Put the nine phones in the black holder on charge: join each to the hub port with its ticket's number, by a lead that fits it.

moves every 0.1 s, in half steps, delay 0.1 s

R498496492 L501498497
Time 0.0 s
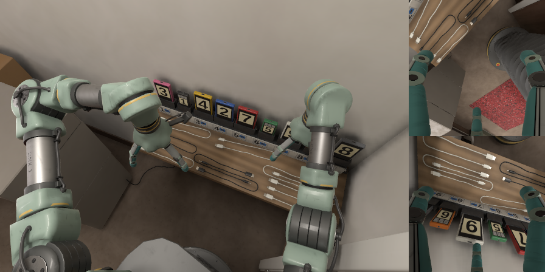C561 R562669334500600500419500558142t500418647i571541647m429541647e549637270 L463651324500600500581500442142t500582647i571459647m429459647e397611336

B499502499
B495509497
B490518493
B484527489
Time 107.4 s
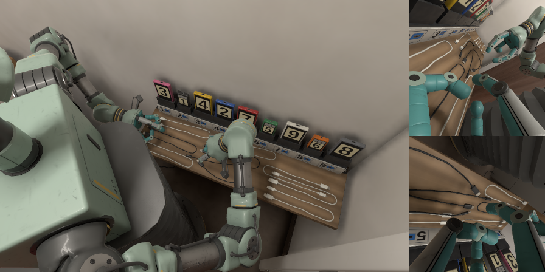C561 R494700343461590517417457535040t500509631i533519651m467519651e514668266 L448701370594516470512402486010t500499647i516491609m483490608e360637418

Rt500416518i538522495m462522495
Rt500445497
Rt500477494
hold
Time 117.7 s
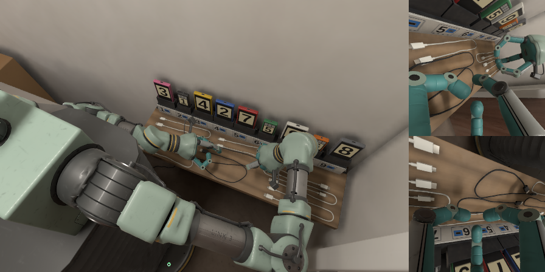C561 R537703335467592518425462554023t500480633i517510633m483510632e532645258 L502699346591541501541409502010t500499647i516491609m483490608e384681373

R518496449500510500500 L522496463499510498500 B499504519
R519496451500510500500 L523496465500510500500 B499503518
R518496454499508498500 L520498468500510500500 B499503517
R519496456499508498500 L522496467500508500500 B499503516
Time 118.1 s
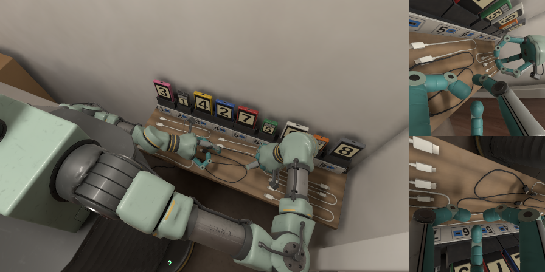C561 R537702335467592518425462554023t500480633i517510633m483510632e532640258 L502699346591541500541409502010t500499647i516491609m483490608e383680372

R515498457500508500500 L519496471500508500500 B499503516
R512496461500508500500 L517496470500508500500 B499503515
R511496463500508500500 L516496472500508500500 B499503514
R510496466 L515498475500506500500 B499502512
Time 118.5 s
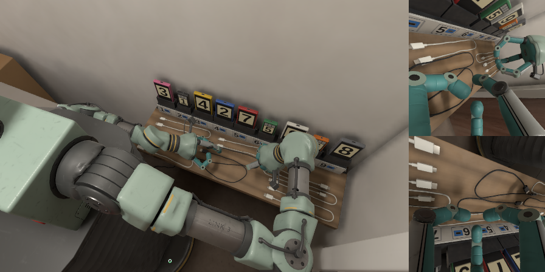C561 R537702335467592518425462554023t500480633i517510633m483510632e532637259 L502699346591541500541409502010t500499647i516491609m483490608e382678371

R511496468500506500500 L514498478500506500500 B499502511
R512498470500506500500 L514498478500506500500 B499502510
R509498473 L510498480 B500502510
R507496477500504500500 L507496483500504500500 B500501509
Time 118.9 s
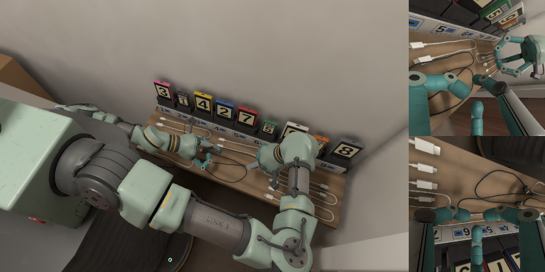C561 R537702335467592518425462554023t500480633i517510633m483510632e531636259 L502699345591541500541409502010t500499647i516491609m483490608e382677370

R506496480499504498500 L506496486500504500500 B500501507
R505496482 L506496488 B499501505
R503496483 L506496488 B499501504
R501496488500502500500 L502496490501502497500 B500501504
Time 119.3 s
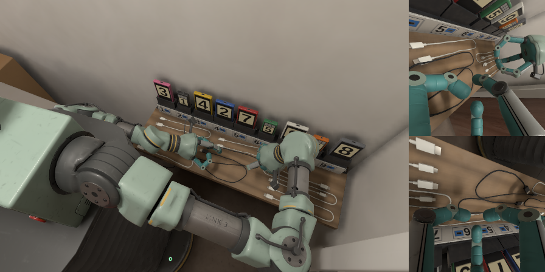C561 R537702334467593518425463554023t500480633i517510633m483510632e531636259 L502699345591541500541409502010t500499647i516491609m483490608e382677369

R499498489 L501498493
hold
hold
hold
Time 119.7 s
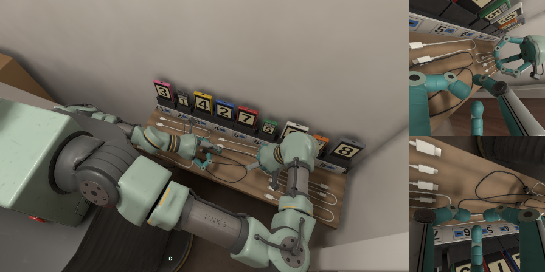C561 R537703334467593518425463554023t500480633i517510633m483510632e531636259 L502699345591541500541409502010t500499647i516491609m483490608e382677369

L498496496
hold
hold
R497496499
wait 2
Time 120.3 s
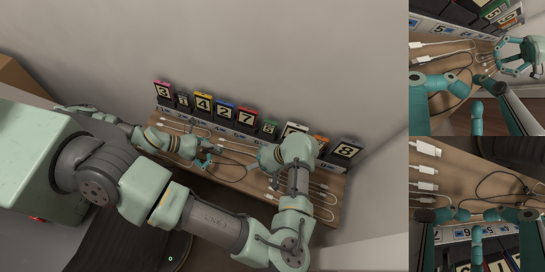C561 R537703334467593518425462554023t500480633i517510633m483510632e531636259 L503699345591541500541409502010t500499647i516491609m483490608e382677369

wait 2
R506498499499504498500
R525498501499510494500
R553500503497520490500e499514512
R583502502496530487500e500518518
R610504498494542483500e501524524
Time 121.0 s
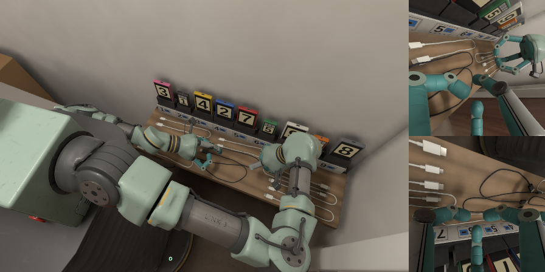C561 R543703335471594519428465560023t500480633i517510633m483510632e531637260 L502699345591541500541409502010t500499647i516491609m483490608e382677369

R632504492493554481500e501526530
R645506483490564480500e499530536
R649508473489570481500e501530544
R647510460488576484500e502530550
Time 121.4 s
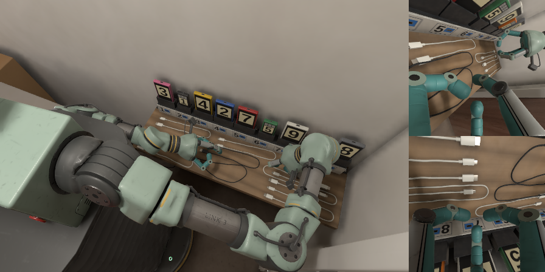C561 R565704334486597522446474580023t500480633i517510633m483510632e531641265 L503699345591541500541409502010t500499647i516491609m483490608e382677369

R636514450487580486500e502530555
R619520443485582492500e503528561
R599524439482578495500e504522564
R575528439482574500500e504518564
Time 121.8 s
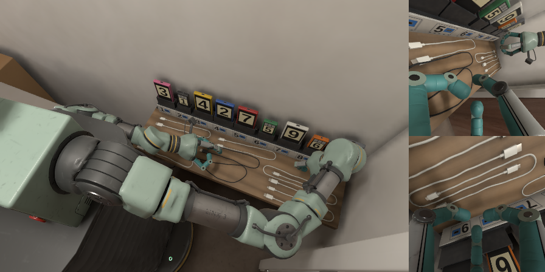C561 R587707326501599517484484597023t500480633i517510633m483509632e531645274 L503699345591541500541409502010t500499647i516491609m483490608e382677369

R554530443483568502500e504514564
R533530449485562505500e505510560
R517528456486552507500e503506556
R504524467486542507500e504502549
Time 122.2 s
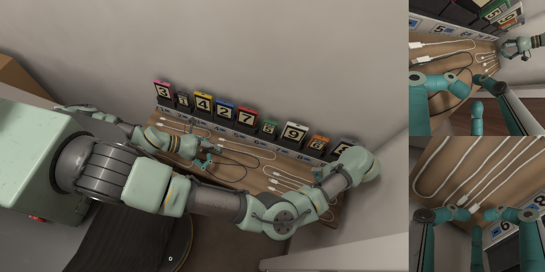C561 R597713317503600507521493597023t500480633i517510633m483509632e532647283 L503699345591541500540409502010t500499647i516491609m483490608e382677369

R498518477489530505500e503500539
R497508484493520503500e502498528
R495502489
R493498495498506501500
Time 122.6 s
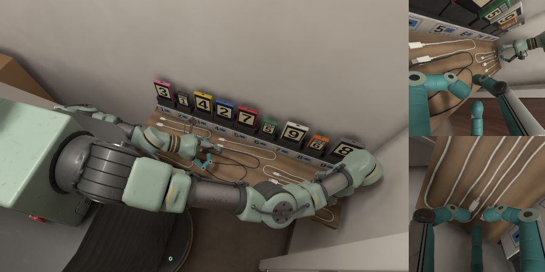C561 R598716313500600501538499593023t500480633i517510633m483509632e532647287 L503699345591541500541409502010t500499647i516491609m483490608e382677369

hold
R495496498
hold
hold
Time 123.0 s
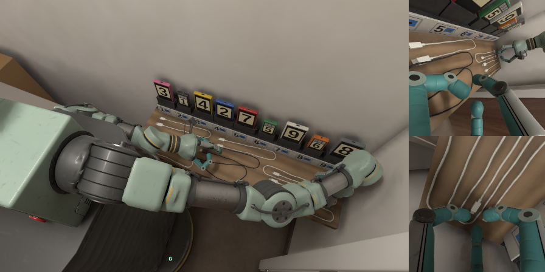C561 R597716313500600500539500592023t500480633i517510633m483509632e532647287 L502699345591541500541409502010t500499647i516491609m483490608e382677369

R495502498
R492508497
R490518498
R490524498
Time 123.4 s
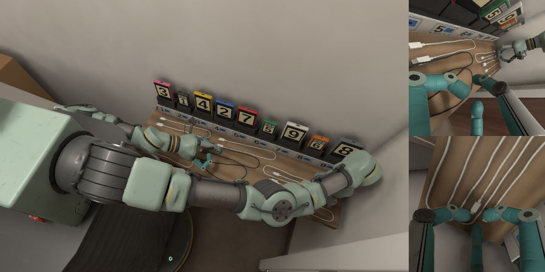C561 R597717313500600500539500592023t500480633i517510633m483509632e532648287 L503699345591541500541409502010t500499647i516491609m483490608e382677369

R490528498
R493524499
R493520499
R493514499
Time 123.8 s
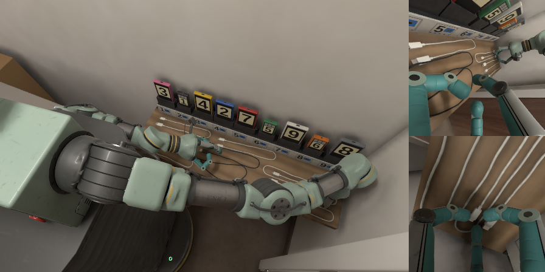C561 R597722313500600500539500592023t500480633i517510633m483509632e531649289 L503699345591541500541409502010t500499647i516491609m483490608e382677369

R495508498
R495504498
hold
hold
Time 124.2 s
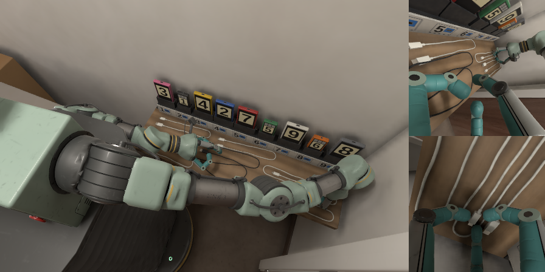C561 R597724313500600500539500592023t500480633i517510632m483509632e531649291 L502699345591540500540409502010t500499647i516491609m483490608e382677369

Rm499501501
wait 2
Rt500505500i496498501m504498501
hold
Rt500505500i499500500m504498500
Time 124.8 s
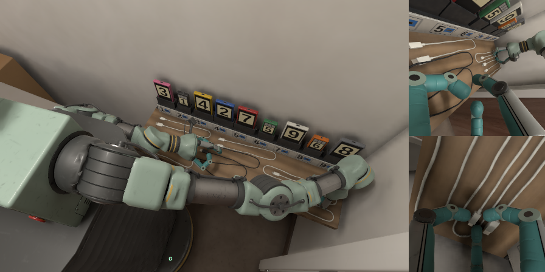C561 R597724313500600500539500592020t500483633i517509633m484509633e531649291 L502699345591540500540409502010t500499647i516491609m483490608e382677369

Rt500504500i500501499m501500499
Rt500504500
Rt500499499i498500499m502499499
Rt500501498i495498498m505497498
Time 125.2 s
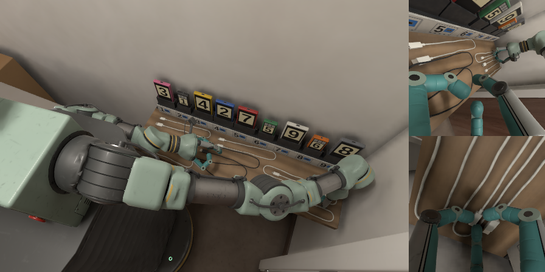C561 R597724313500600500539500592018t500488633i518509632m484509632e531649291 L503699345591541500541409502010t500499647i516491609m483490608e382677369

R492500497t500502498i492497497m507496497
hold
hold
hold
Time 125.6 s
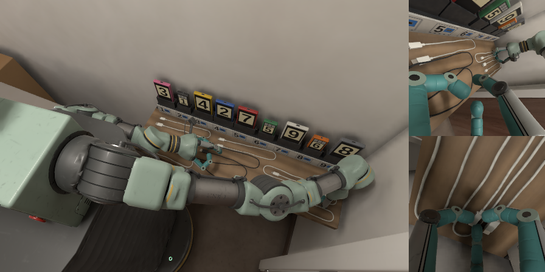C561 R597724313500600500539500592015t500487632i515508632m486508632e531649291 L502699345591541500540409502010t500499647i516491609m483490608e382677369

R492498497
R492496497t500503498
R492492497
R490486498
R491480500
R491474500
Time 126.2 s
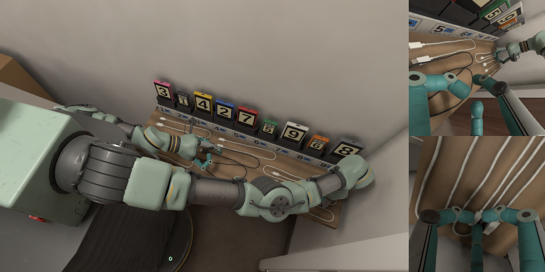C561 R596724313500600500539500592015t500487632i515508632m486508633e531649289 L503699345591541500541409502010t500499647i516491609m483490608e382677369

R493472499
R493474499
R493476499
R493478499
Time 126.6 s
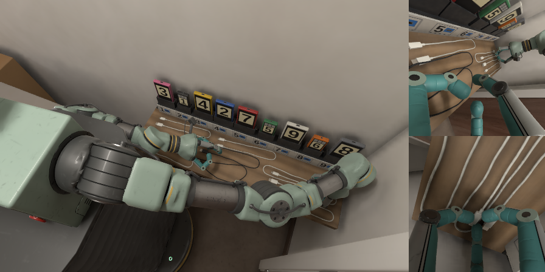C561 R596720313500600500539500592015t500487632i515508632m486508633e531649286 L502699345591541500541409502010t500499647i516491609m483490608e382677369

R493482499
R495484498
hold
hold
